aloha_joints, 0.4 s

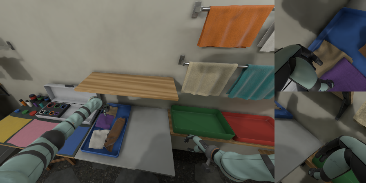R joints 71 76 -118 127 137 46 -55, 386 -220 142, 19 31 -93, 94 22 26, 25, tips 13 21 104, 18 58 105, 4 58 105. L joints 40 36 -27 57 59 -62 27, 594 341 69, -11 1 -99, -99 4 11, 25, tips 13 -14 104, 13 -66 105, 5 -36 62. Torso joints 341. Base. Head 9 36. Camera 101 13 705, 78 12 -61, 15 -99 -1
[0.696, 0.636, -0.478, 0.993, 1.030, -1.088, 0.465, 0.31, 0.013, -0.014, 0.104, 0.013, -0.066, 0.105, 0.005, -0.036, 0.062, 1.240, 1.331, -2.062, 2.211, 2.394, 0.805, -0.967, 0.31, 0.013, 0.021, 0.104, 0.018, 0.058, 0.105, 0.004, 0.058, 0.105, 0.341, 0.000, 0.000, 0.000, 0.149, 0.621]

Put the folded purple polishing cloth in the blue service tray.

[0.451, 0.780, -0.415, 1.452, 0.957, -1.118, 0.661, 0.31, 0.013, -0.013, 0.104, 0.013, -0.066, 0.105, 0.005, -0.036, 0.062, 1.240, 1.330, -2.062, 2.210, 2.395, 0.805, -0.967, 0.31, 0.013, 0.020, 0.104, 0.018, 0.058, 0.105, 0.003, 0.059, 0.105, 0.341, 0.000, 0.000, 0.000, 0.149, 0.622]
